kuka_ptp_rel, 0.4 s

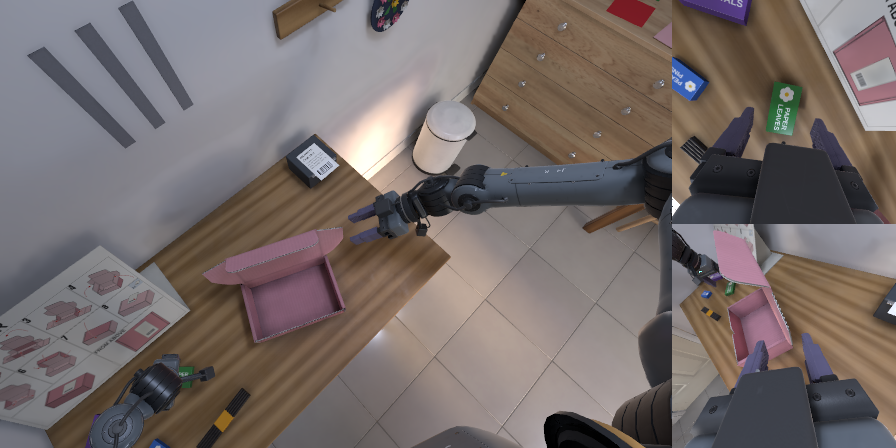R joints 67 58 -116 97 -5 22 61, 443 -168 201, 18 81 -56, 93 -32 -17, 50. L joints -20 37 -13 106 -33 -74 128, 299 381 68, 12 32 -94, 93 -36 0, 82. Torso joints 580. Base. Camera 212 -21 927, 34 -14 -93, -38 -93 0

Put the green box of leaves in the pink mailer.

L: PTP_REL {A1 3.09, A2 2.48, A3 -6.49, A4 -5.10, A5 5.63, A6 4.07, A7 -0.95}
L: GRIP(67.4)
